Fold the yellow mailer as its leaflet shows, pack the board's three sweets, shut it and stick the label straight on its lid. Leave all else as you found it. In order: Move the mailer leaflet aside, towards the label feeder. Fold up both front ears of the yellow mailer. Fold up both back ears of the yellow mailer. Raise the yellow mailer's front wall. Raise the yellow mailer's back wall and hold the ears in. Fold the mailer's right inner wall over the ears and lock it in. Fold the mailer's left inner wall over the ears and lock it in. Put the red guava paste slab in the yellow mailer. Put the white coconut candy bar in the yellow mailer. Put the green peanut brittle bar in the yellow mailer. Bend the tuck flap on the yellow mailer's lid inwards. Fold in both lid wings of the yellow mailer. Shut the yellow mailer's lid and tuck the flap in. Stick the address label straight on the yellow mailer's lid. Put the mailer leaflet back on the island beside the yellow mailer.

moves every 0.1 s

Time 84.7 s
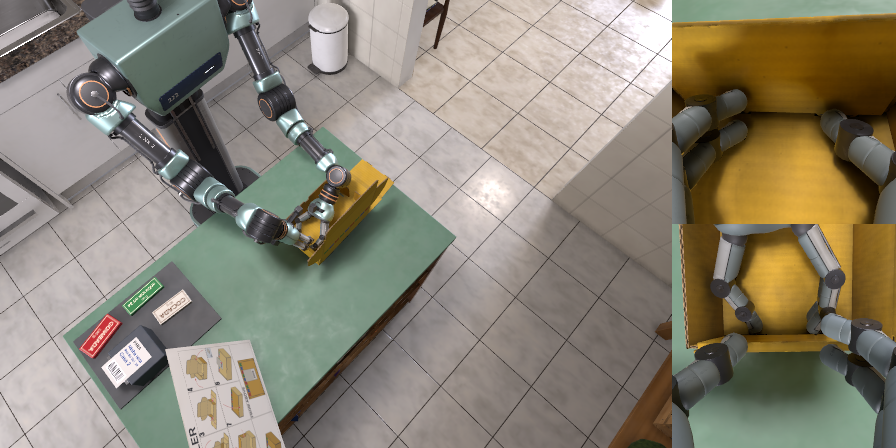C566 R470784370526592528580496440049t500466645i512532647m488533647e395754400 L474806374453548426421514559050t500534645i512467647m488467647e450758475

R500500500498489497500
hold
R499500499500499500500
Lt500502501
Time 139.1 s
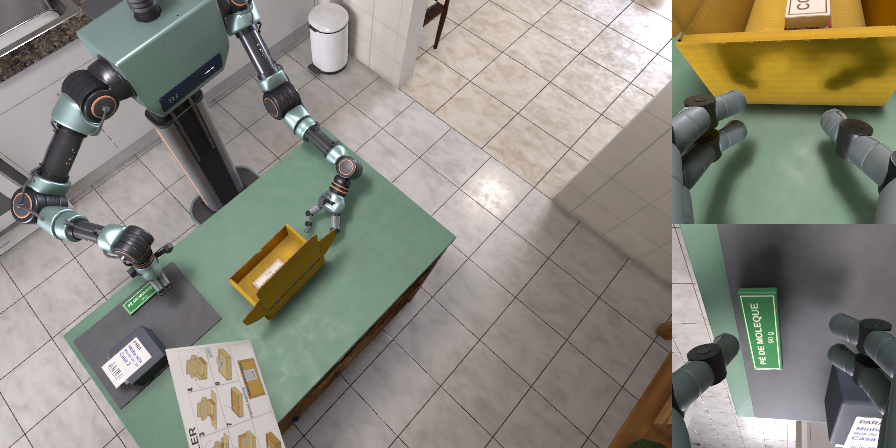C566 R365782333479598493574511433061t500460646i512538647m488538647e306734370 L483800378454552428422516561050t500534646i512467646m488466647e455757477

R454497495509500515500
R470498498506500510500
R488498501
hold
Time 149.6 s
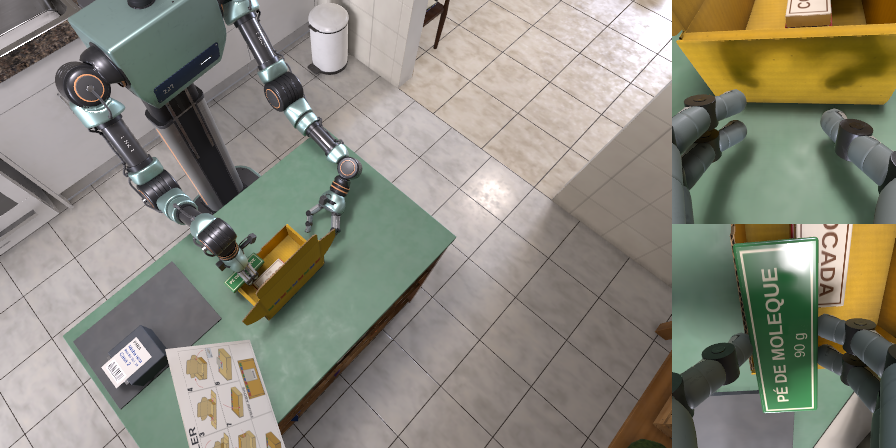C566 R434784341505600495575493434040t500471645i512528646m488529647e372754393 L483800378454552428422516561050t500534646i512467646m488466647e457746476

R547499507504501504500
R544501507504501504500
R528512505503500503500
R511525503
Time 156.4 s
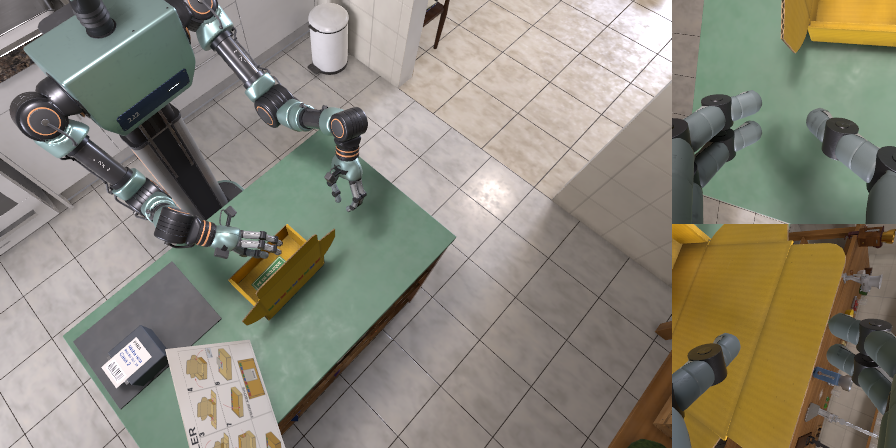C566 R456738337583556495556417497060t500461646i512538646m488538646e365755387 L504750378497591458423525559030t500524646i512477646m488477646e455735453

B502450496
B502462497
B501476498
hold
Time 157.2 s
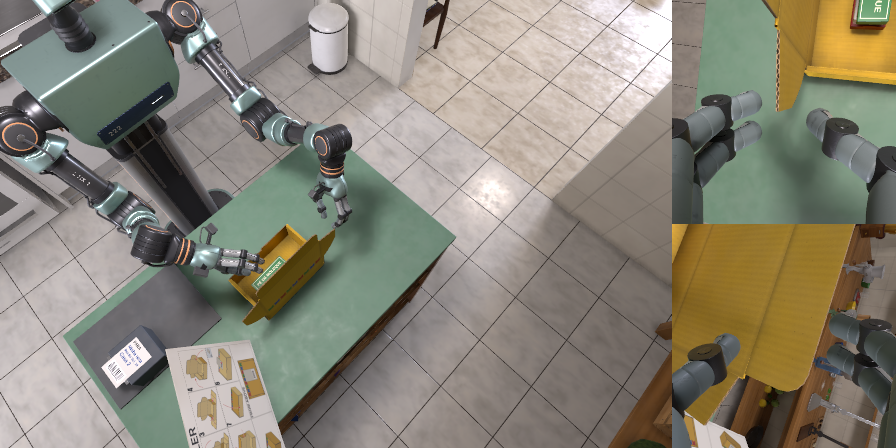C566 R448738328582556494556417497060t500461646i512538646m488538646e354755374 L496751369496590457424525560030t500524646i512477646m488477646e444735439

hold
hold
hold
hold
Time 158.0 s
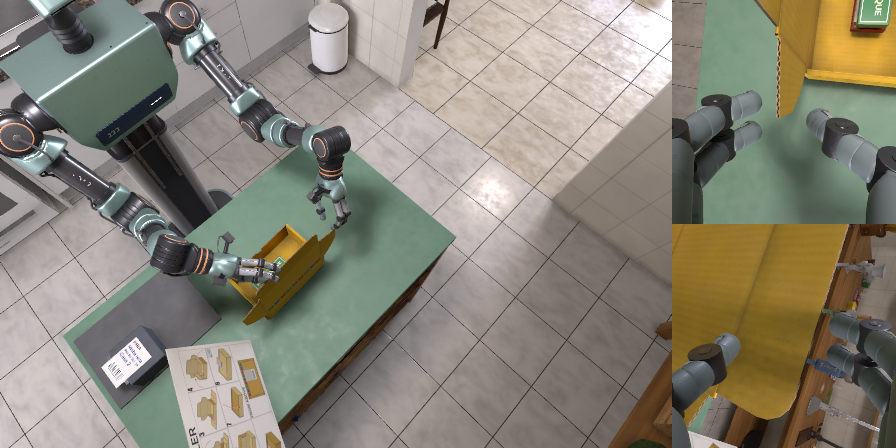C566 R458743323582556494556417496060t500461646i512538646m488538646e360751372 L495751367496591458424525560030t500524646i512477646m488477646e444735439

R501524497500500495500
R495513500499500490500
R493506501499500488500
R494506502499500487500
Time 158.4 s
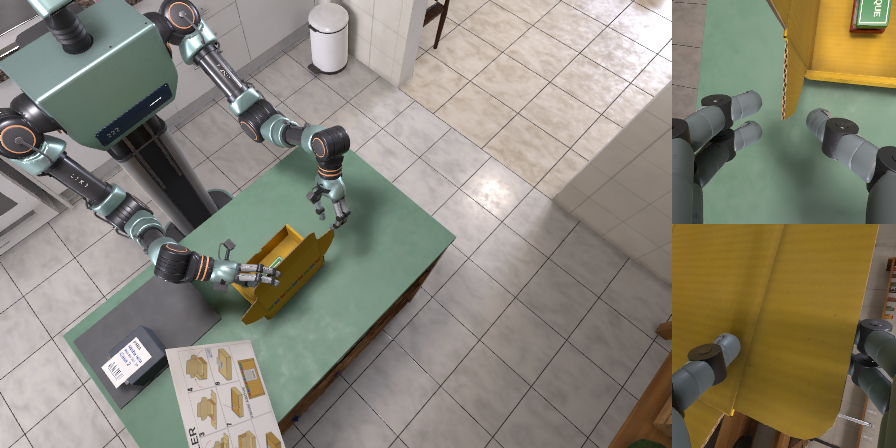C566 R457748323589545494545411497060t500461646i512538646m488538646e353756374 L495750367496590458424525560030t500524646i512477646m488477646e444735439

R495507501499500487500
R495507501499500488500
R495506500499500488500i500498500
R495507500499500487500i500496500
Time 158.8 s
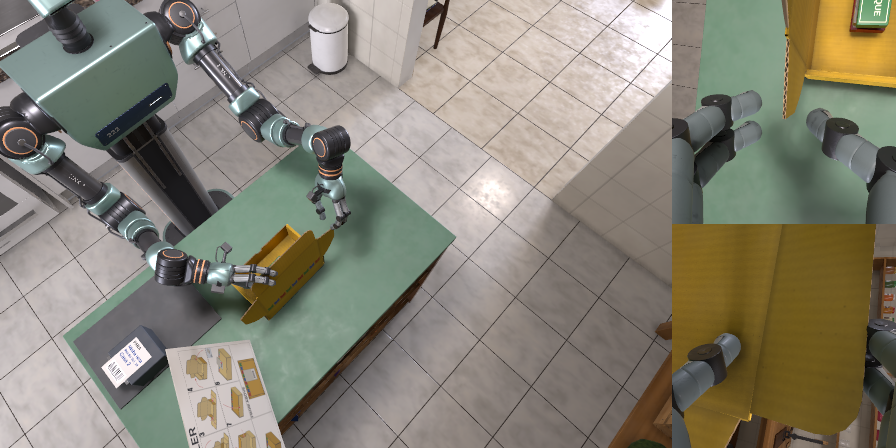C566 R456750323595529494529404498061t500461645i512542647m488538646e345760377 L495750368496590458424525560030t500524646i512477646m488477646e444735439

R494509500499500487500
R494511500499499486500i500493500
R495512499499499486500t500499500
R495514499499500486500t500501500i500497500m500499500
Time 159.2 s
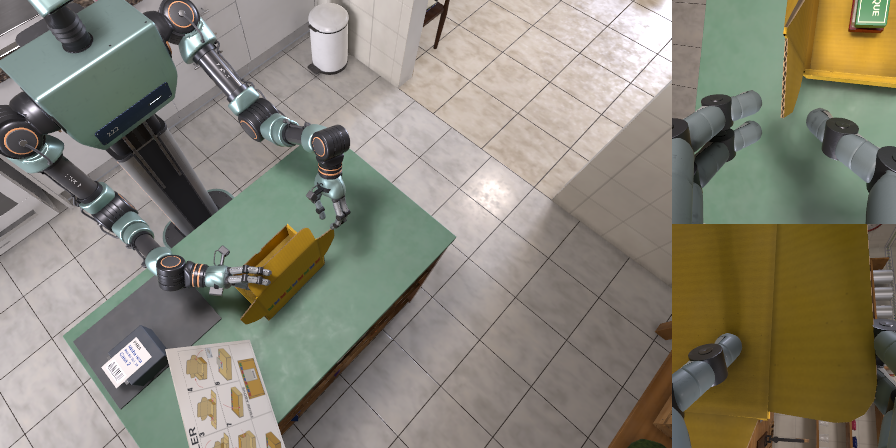C566 R454752324599510494510401499062t500462645i512545646m488539646e338762378 L495750368496590458424525560030t500524646i512477646m488477646e444735439

R496515499499500488500t500504500i500495500m500496500
R496517499499500489500t500508499i500491500m500492499
R496516499499500489500t500512498i500486500m500488499
R496515500499500490500t500508499i500487500m500492499
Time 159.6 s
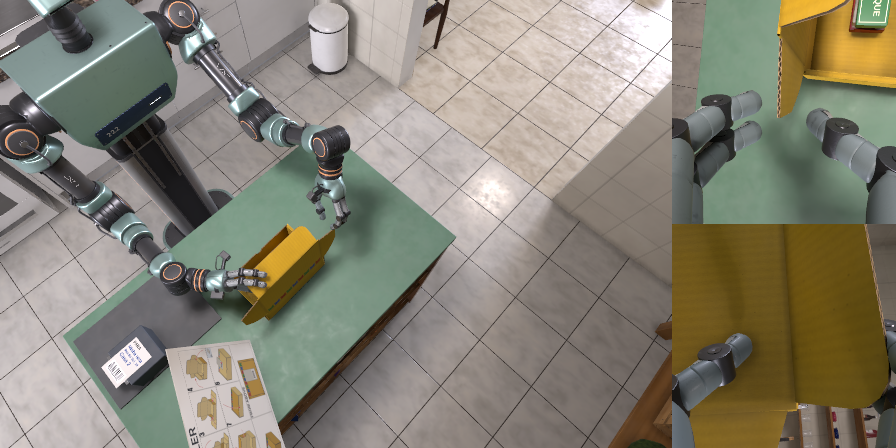C566 R453757323600495493495400500049t500472644i512543646m488532646e335763379 L495750368496591458424525560030t500524646i512477646m488477646e444735439

R496512500499500491500t500491501i500493501m500504501
R496508500499500492500i500495501m500509502
R496507501500499492500m500509501
R495506500500499492500i500494500m500503500
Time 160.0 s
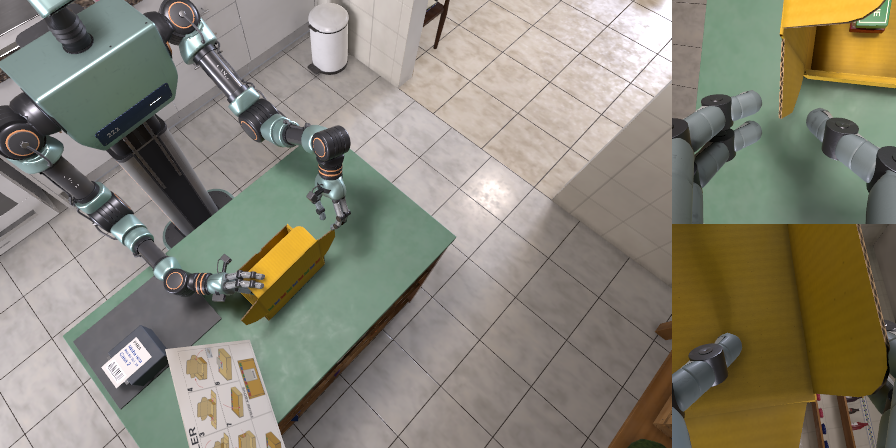C566 R451760323599484494484401501061t500461645i512541647m488539647e334764380 L495750367496590458424525560030t500524646i512477646m488477646e444735439

R485502492i500494500
R474496484i500494500
R465489478499500499500i500495500
R464484478
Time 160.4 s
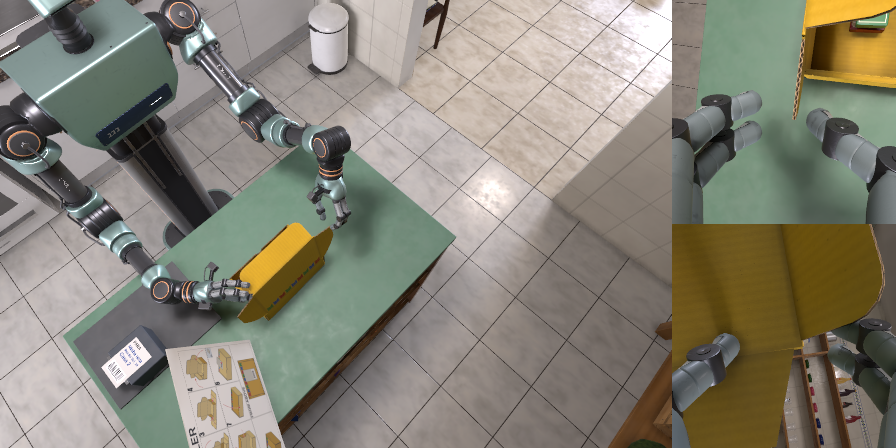C566 R441758316598482493482402501060t500461645i512537647m488538647e327764375 L495751367496591458424525560030t500524646i512477646m488477646e444735439

R476486486
R490493496i500500499
Ri500502500
Ri500503500
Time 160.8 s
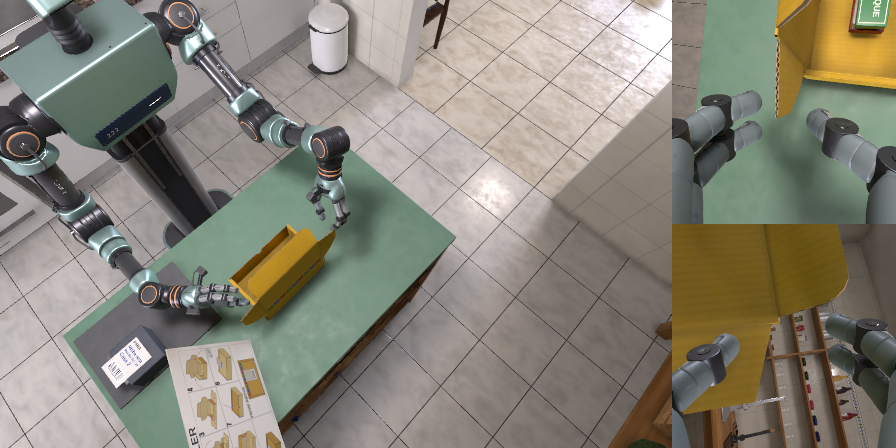C566 R437756314598481493481402502059t500461645i512536646m488538647e321764372 L495750367496591458424525560030t500524646i512477646m488477646e444735439

hold
hold
R501493508502493502500t500508500i500491500m500492500
R504489516503486505500t500512500i500488500m500488500
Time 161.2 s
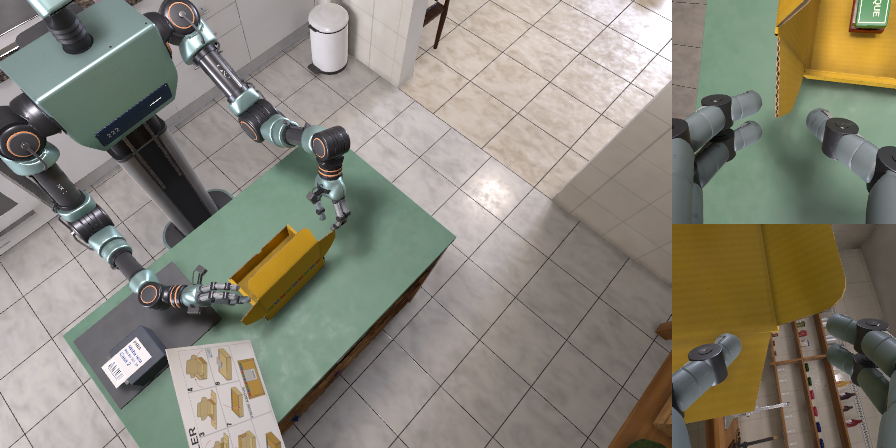C566 R438754316599483499483401499054t500464645i512534647m488535647e321764372 L495750367496591458424525560030t500524646i512477646m488477646e444735439

R504488519504483508500t500512500i500488500m500488500
R503493518504484510500t500501500i500499500m500499500
R501495516504486512500t500509498i500492498m500493498
R499498513504488514500t500503500i500497500m500496500 L499499500
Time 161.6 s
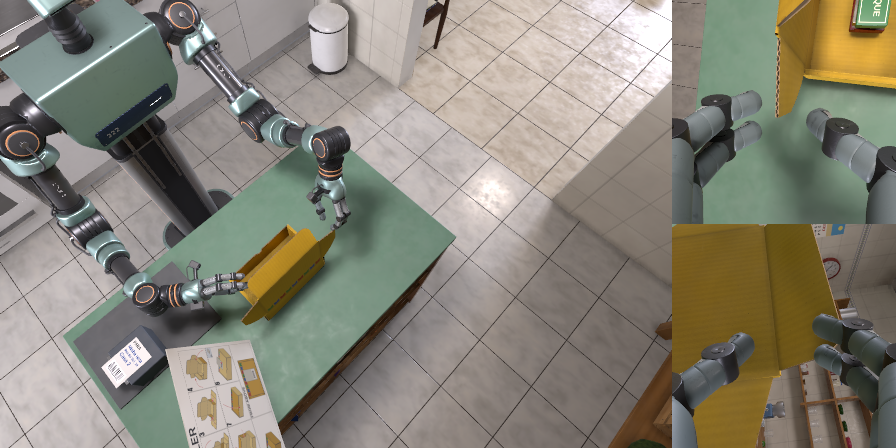C566 R439752323598498520499400491036t500473645i512525646m488527646e323762366 L495751367496591458424525560030t500524646i512477646m488477646e444735439

R497499510505489516500t500509498i500493499m500493499
R497501508505491517500t500519494i500485496m500485496
R496502505505494518500t500503500i500497500m500498500
R496503503505496518500t500495502i500503501m500502501
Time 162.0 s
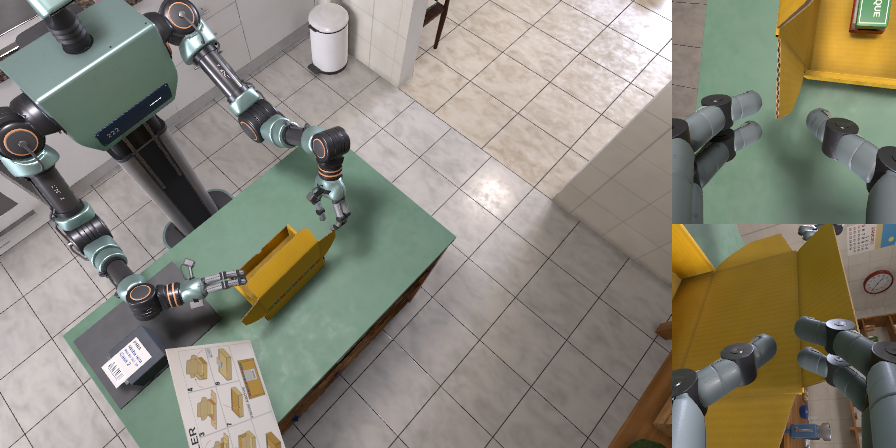C566 R438754326593519531525404485015t500485643i512516645m488518645e325760361 L495751367496591458424525560030t500524646i512477646m488477646e444735439

R496503500505498518500
R496502498505499518500t500494502
R496502495504501519500
R496502494504502519500
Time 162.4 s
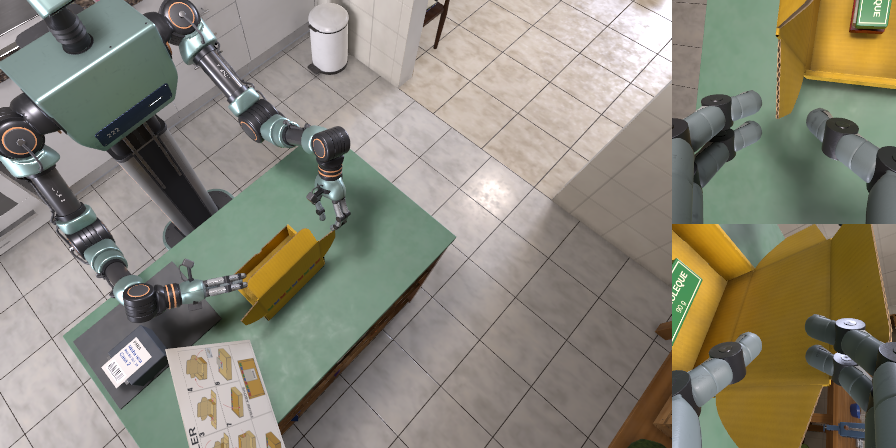C566 R436756324585540533548415479029t500476646i512522646m488523646e329757357 L495750367496591458424525560030t500524646i512477646m488477646e444735439

R497501492504504519500
R498500491504506518500
R498499490504507517500
R499498489504508517500 L499499500
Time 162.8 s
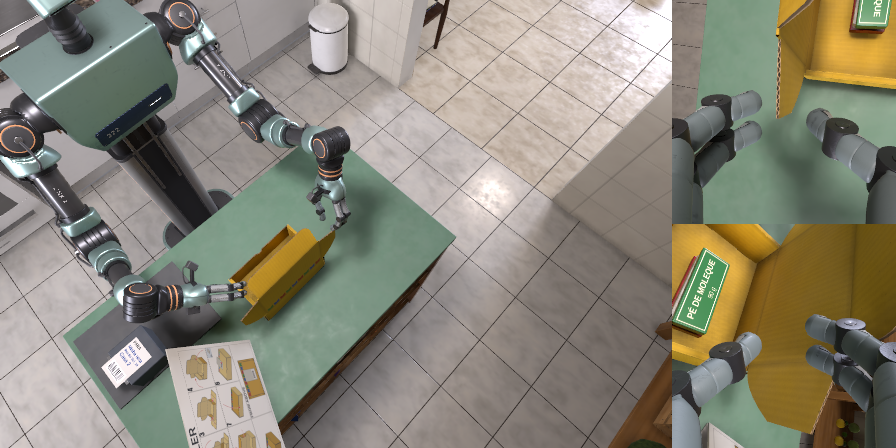C566 R435757320575559529566431470029t500476646i512522646m488523646e336754353 L495751367496591458424525560030t500524646i512477646m488477646e444735439

R500497488503509517500
R501496488503509516500
R501495488503510516500
R502495487502511515500 L500498501
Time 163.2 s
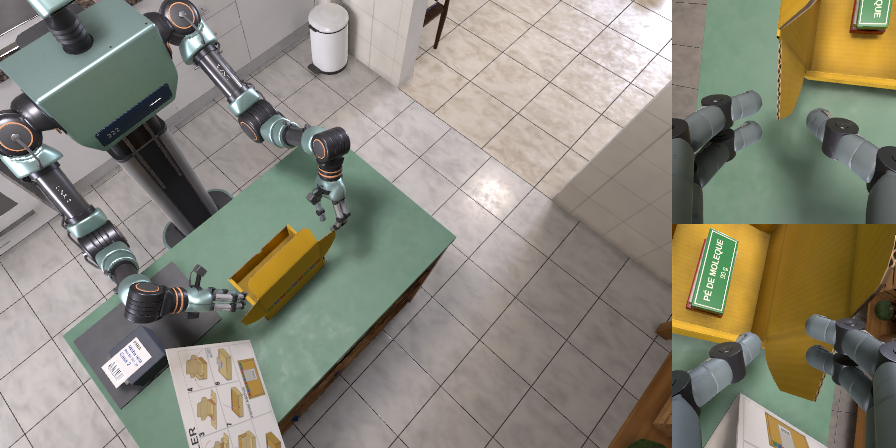C566 R436756314564574523575449457029t500476646i512522646m488523646e345749350 L495751367496591458424525560030t500524646i512477646m488477646e444735438

R503493487502513515500
R503492487502513514500
R503491487501514514500
R504491487501514513500
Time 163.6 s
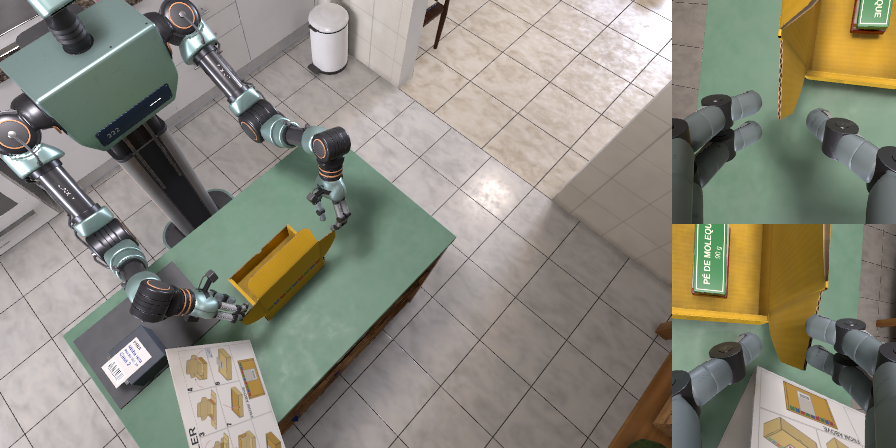C566 R437753308551585514574465442029t500476646i512522646m488523646e354742348 L495750367496591458424525560030t500524646i512477646m488477646e444734438

R505488487501515512500
R504489488501514511500
R502492493500509507500
hold
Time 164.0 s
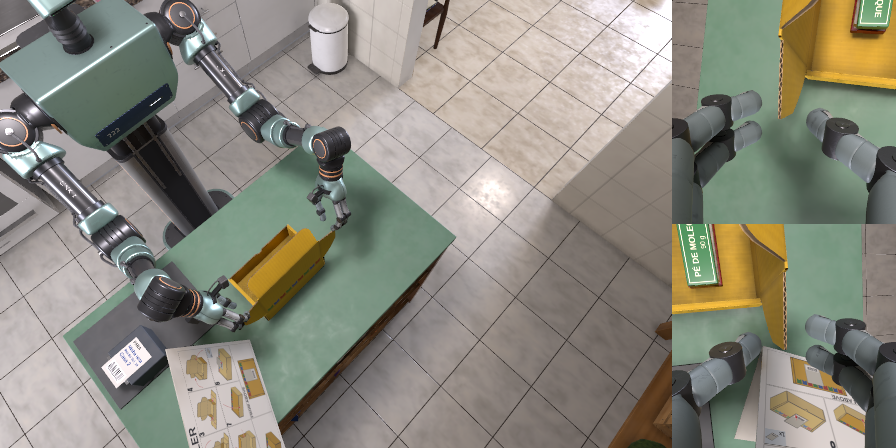C566 R438750304542591508567475430029t500476646i512522646m488523646e362735347 L495750367496591458424525560030t500524646i512477646m488477646e444734438

R498499501
R498499501500500500500
R499500501 L498499500501500500500t500499500
R500502502501500502500t500505498i500497499m500497499 L498503499502500501500t500495498i500503499m500503499
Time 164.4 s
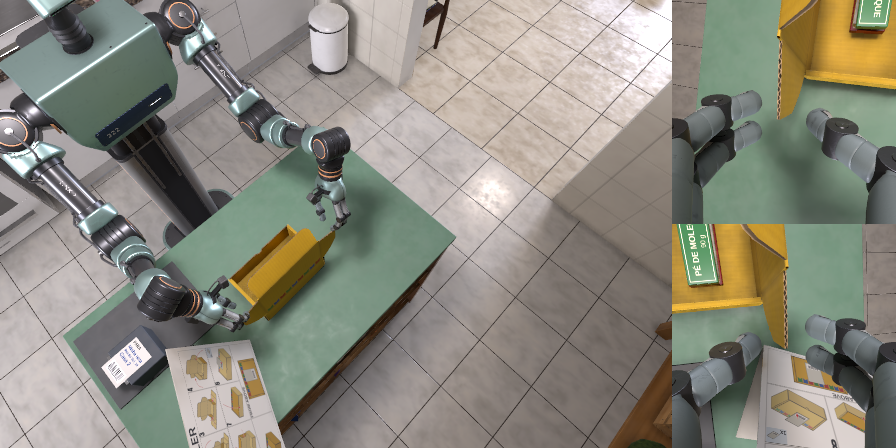C566 R438750304541591508567476430029t500476646i512522646m488523646e362735347 L495750366496591458424524560030t500524646i512477646m488477646e444734438

R501506503502500503500t500502500i500499500m500498500 L498506499502500503500t500498500i500502500m500502500
R502507503503500503500t500506498i500496499m500496499 L498507499503500503500t500494498i500504499m500504499
R503509503503499503500t500501501i500498501m500499501 L498508498503501503500t500499501i500501501m500502501
R506515503t500504499i500497500m500497500 L497515494t500496499i500502500m500503500
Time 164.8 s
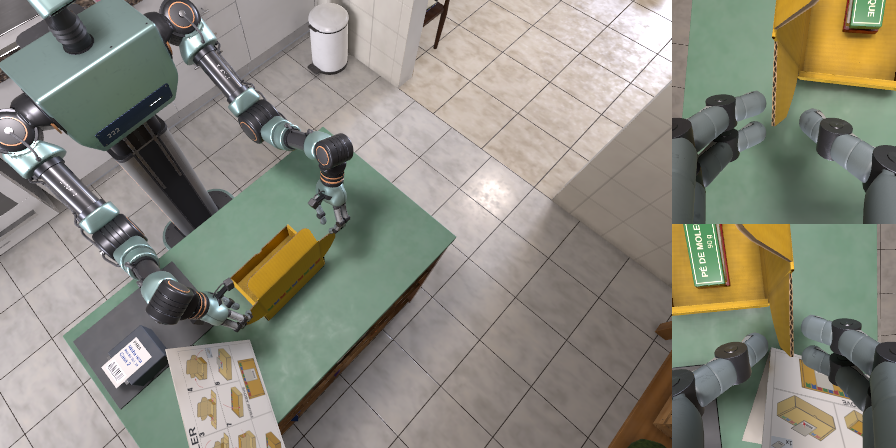C566 R439754305537592512569482430022t500480645i512519646m488520646e364733347 L494754365492592462423519561022t500519645i512480646m488480646e444733437

R508522504t500510497i500492498m500492498 L497522492t500490497i500508498m500508498
R508523504t500501500i500499500m500499500 L497523492t500500501i500501500m500501500
R506517503t500506498i500494498m500494498 L497518493t500493498i500506498m500506498
R503509502t500497502i500501501m500501501 L498510496t500487494i500511496m500512496
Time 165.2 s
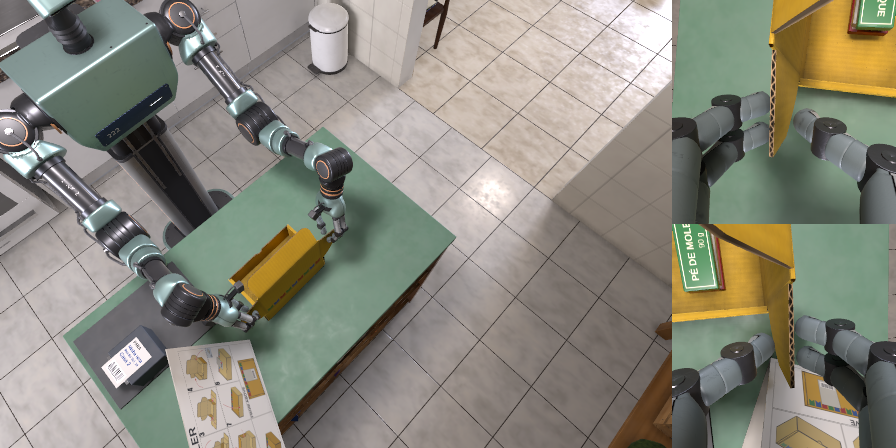C566 R443763306537592512569482430012t500486643i512515645m488515645e365734349 L494763362492592462423518562012t500514644i512485645m488485645e442734436

Rt500504499i500497499m500497499 Lt500481491i500515495m500516494
Rt500511496i500491497m500491497 Lt500506503i500497502m500497502
Rt500499501i500501501m500500501 Lt500507504i500495503m500496502
Rt500505498i500496499m500496499 Lt500496499i500503499m500504499
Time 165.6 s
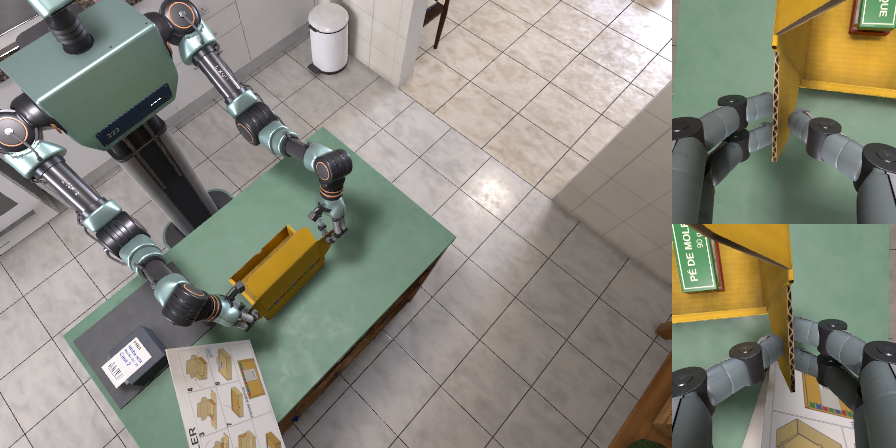C566 R443763306537592512569482430004t500490643i512511645m488511645e365735349 L494763362492592462423518562008t500512644i512487645m488488645e442734436

Rt500510495i500491497m500492497 Lt500482491i500514494m500514494
Rt500520489i500484493m500484493 Lt500479489i500517493m500517493
Rt500517491i500486494 Lt500483491m500515493
Rt500516492i500486494 Lm500515494
Rm500487494 Li500514494
Rm500486494
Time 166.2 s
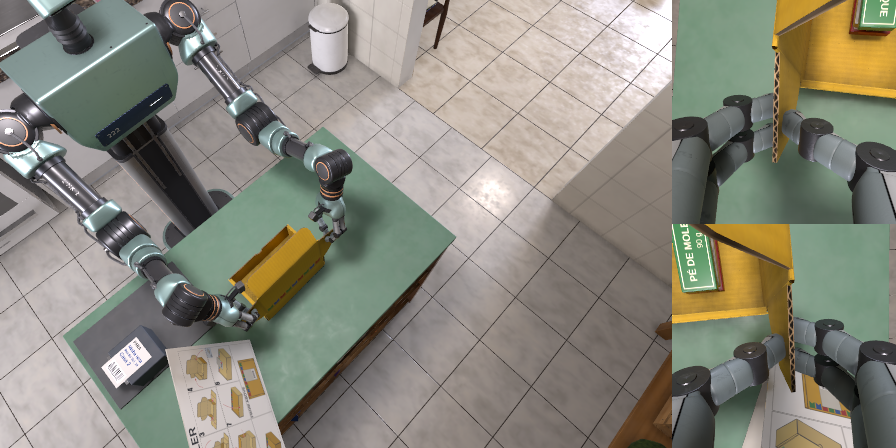C566 R443763306537592512569482430000t500494641i512508644m488508644e365735349 L494763362492592462423519562000t500506642i512491644m488492645e442734436

Lt500483491m500516493
Rt500516491i500485493
hold
R499499502501501500500 L498499501500499501500
R498498503502507502500 L497499502502493503500
R497498504504512505500 L496499503504488505500
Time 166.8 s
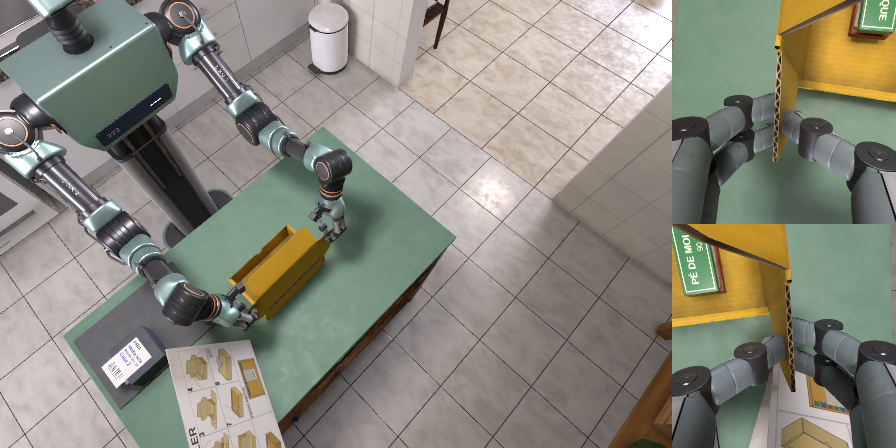C566 R443763306536593511565484425000t500494642i512508644m488508644e365735350 L493763362492593463419515557000t500506642i512492644m488492645e442734435

R497498505505515506500 L495499503505485506500
R498498505506516506500 L495499503505484506500
R497498506506516505500 L494499502505484506500i500514494m500517492
R497499506506516504500t500517491i500487494m500484493 L493499502504484506500
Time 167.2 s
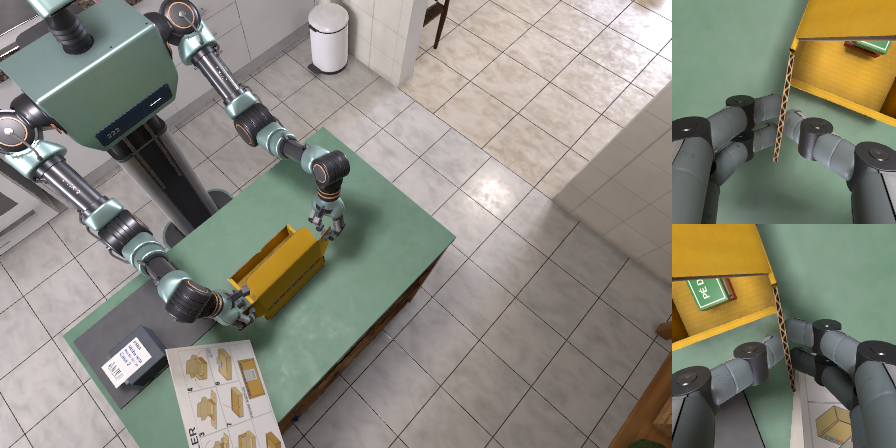C566 R441763308531594512547496412000t500494642i512507644m488509645e366734350 L492763363492594468408505539000t500506643i512493644m488491645e441733434

R498499507505516504500 L493499503503484506500
R498499508506516504500 L492499502503484507500
R498499508507516503500 L492499502503484508500t500482489i500512494m500518490
R499499508509516502500 L492499501502484509500
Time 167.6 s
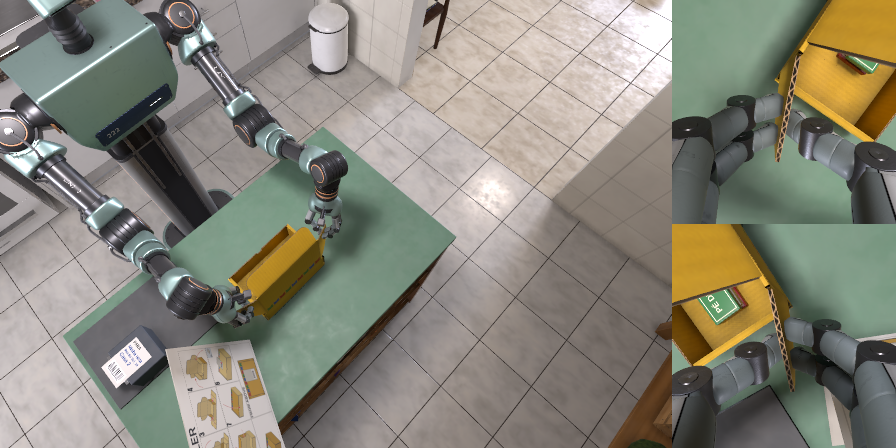C566 R441763310529595513526505404000t500494642i512507644m488510645e367734351 L490763364490595470402494517000t500506643i512493644m488491645e441733434

R499499508509516502500 L493499500501484509500
R499499508509515502500 L493499500501485509500
R498500509509515501500 L491500501500485509500
R497501510508515499500 L490501502498485508500
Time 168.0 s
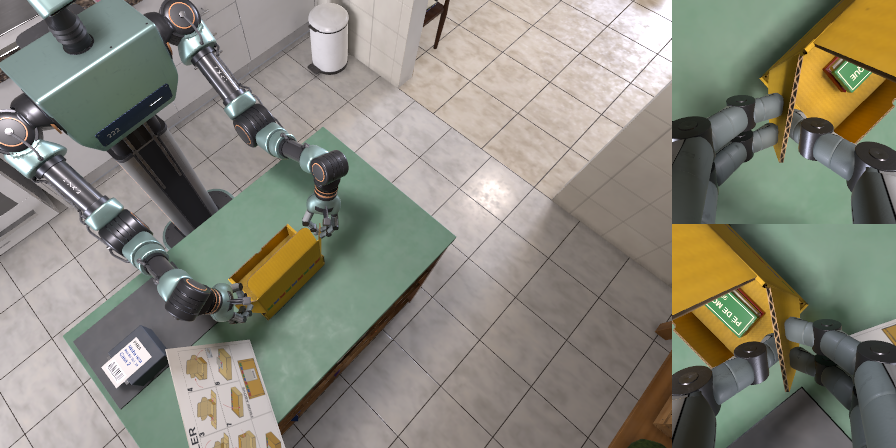C566 R440763312530594518505517402000t500493643i512507644m488509645e366735351 L487763364485594468402483495000t500506643i512493644m488491645e441734434

R496501511508516497500 L489501503496484508500
R496502511508516496500 L489501503495484507500
R497502512508516495500 L489502502494484507500
R497503512508516493500 L489503502492484507500
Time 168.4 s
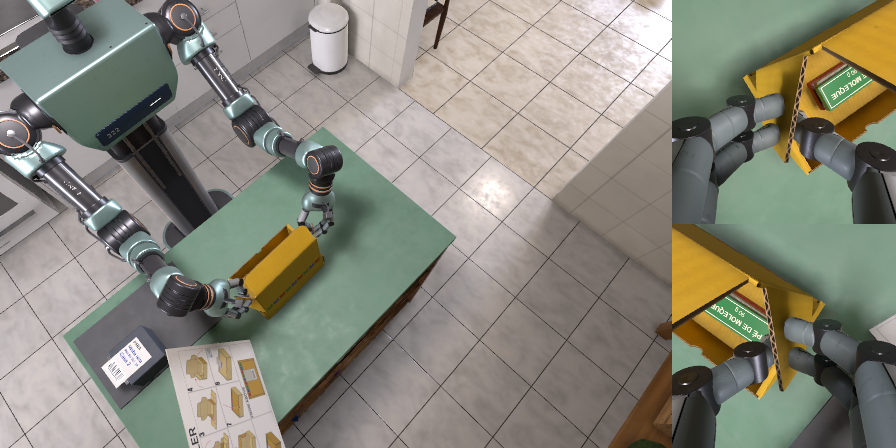C566 R439763316540590519484527405000t500493643i512507644m488509644e361740353 L483764364485590458407473475000t500507643i512493644m488491644e438740438

R496504513508516491500 L488503503491484507500i500511495m500517492
R496505513508516491500t500519489 L488504503491484507500
R497505512506516491500 L489504502491484505500
R498505511504515491500 L490504501490485504500t500479488i500510496m500516493
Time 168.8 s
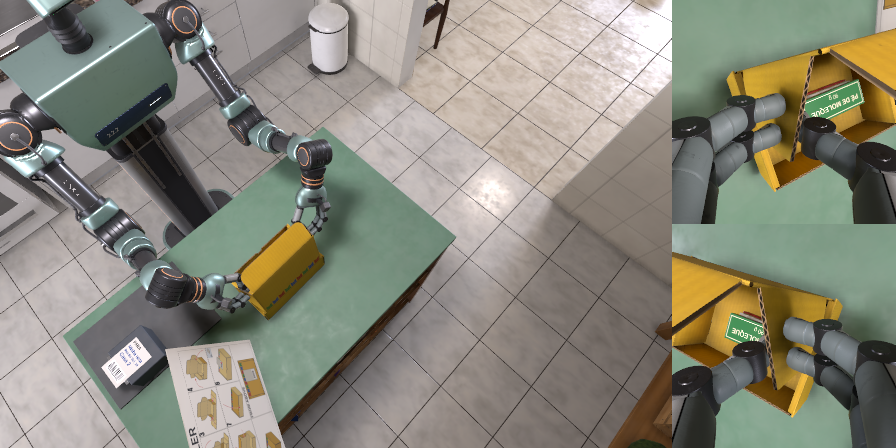C566 R438764320555582515467538413000t500492644i512507644m488508644e353749358 L479765365490583445417463458000t500509644i512493644m488492644e432749445

R498506511503514491500t500521487i500488495m500485493 L490505501490486502500
R499506511503514492500 L491505501491486502500
R499506511503514491500 L491505500491486502500t500477486
R499506510502512491500 L491505500491487501500
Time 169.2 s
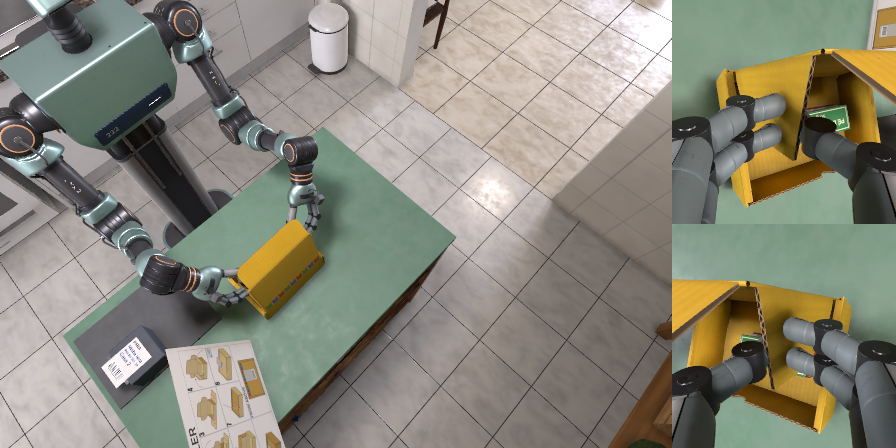C566 R438765323566575504455544422000t500491644i512508644m488508644e347756366 L476766365501575434427456448000t500509644i512493644m488491644e423756451

R496509511499508489500 L490508504489492497500
R492512512494503488500 L489511507488497492500
R490514512491500488500 L489513509488500490500
R491515511490499488500 L490514509489501489500
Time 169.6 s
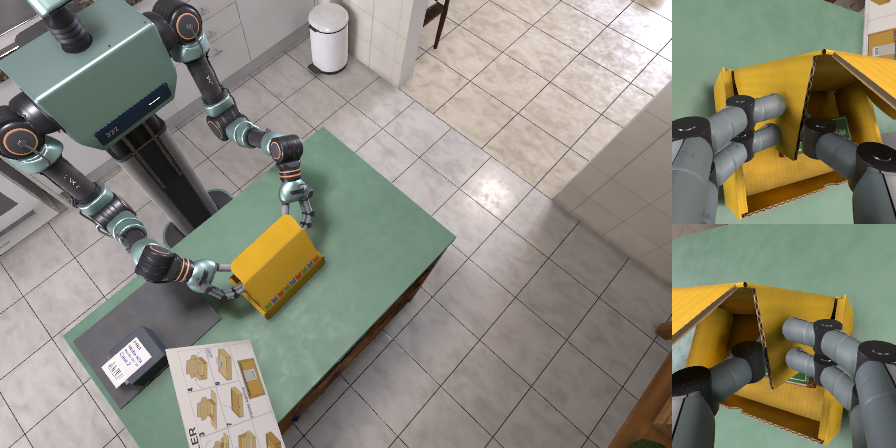C566 R434769326576564494458543420000t500490644i512507644m488508644e337762377 L472769368513564424425457451000t500509644i512493644m488491644e411762459

R492516510490498488500t500523486i500489496m500486494 L491514508489501489500
R493516509491498488500 L492514507489501489500
R493516508491498488500 L492515506489502489500
R493517508491498489500 L493515506489502489500
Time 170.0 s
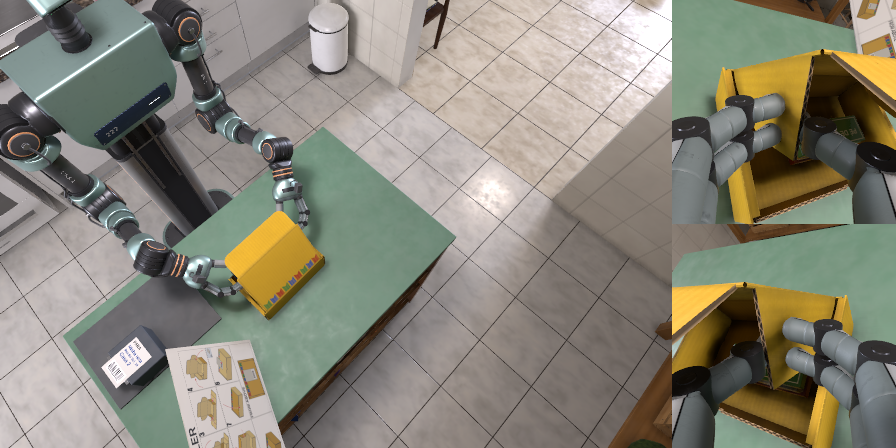C566 R431774329586550486465536414000t500490644i512507644m488508644e326766388 L469775371522550416417464457000t500509644i512492644m488491644e399766469

R494517507490497489500 L493515506490503489500
R494518506490497490500 L494515506491503489500
R494518506490497490500 L494515505491503489500
R495518506490497490500 L494516505490503488500t500476485i500510497m500516493
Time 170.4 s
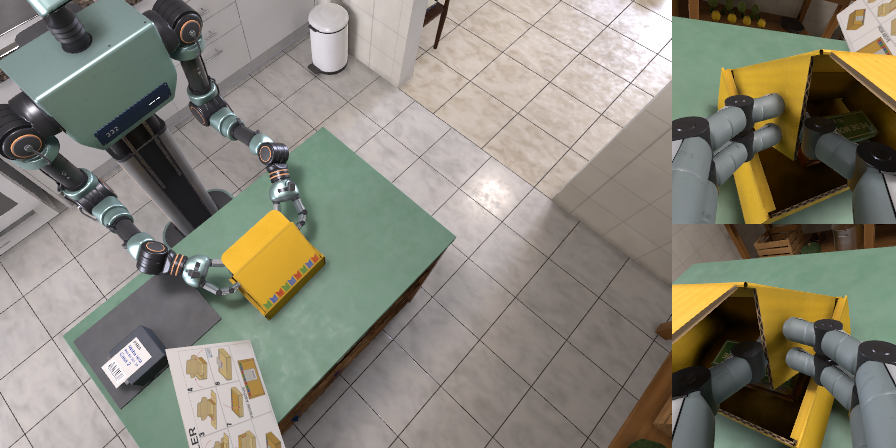C566 R429779332592535482472527408001t500490644i512508644m488508644e317767394 L467780373527535410411473463000t500509644i512492644m488491645e392766477

R495520505488496489500 L495517505490503487500
R495520504488496490500t500524485i500490497 L496517505491503487500
R496514502492497494500 L498511503495503491500
L499505501498502496500
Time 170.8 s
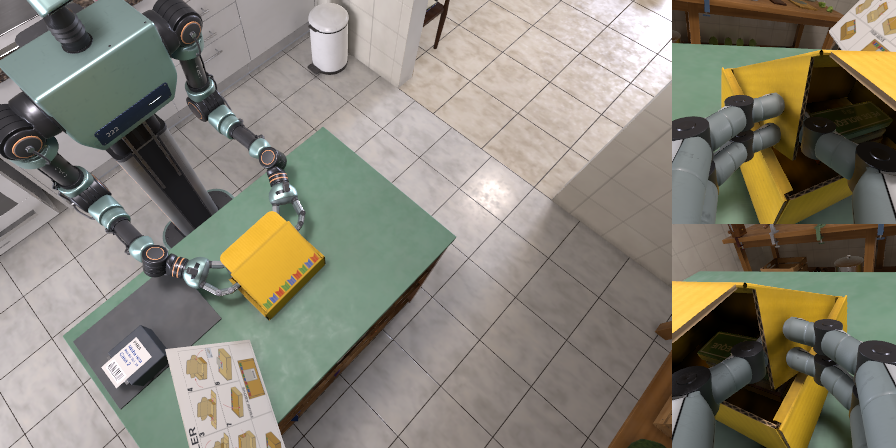C566 R427785332596522480476516404001t500490644i512508644m488509645e312766397 L466785375529522407407484467000t500509644i512492644m488491645e389766482

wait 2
Rt500519489i500493498m500489496 Lt500481489i500507498m500512495
Rt500507497i500497500m500496499 Lt500493497i500503500m500504499
Rt500499500i500501500m500501500 Lt500501500i500499500m500499500
Rt500498500i500502500m500502500 Lt500502500i500498500m500498500
hold
